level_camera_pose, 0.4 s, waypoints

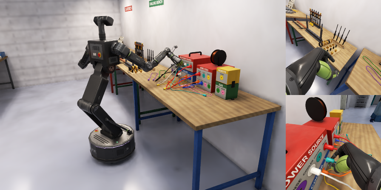R 390 474 2116, 57 79 21, 34 1 -94, 5, tips 17 33 124, 16 59 125, 7 46 62, -10 44 55, -22 42 51. L -351 435 2645, 77 62 -15, -20 1 -98, 19, tips 14 -23 124, 15 -70 125, 6 -44 74, -10 -40 66, -21 -39 60. Base. Camera 1457, -2 34 94, 100 5 0
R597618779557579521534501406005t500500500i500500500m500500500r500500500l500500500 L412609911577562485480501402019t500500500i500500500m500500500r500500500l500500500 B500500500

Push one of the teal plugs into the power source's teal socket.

R602618780557580520533500406000t501516495i503484494l501500500
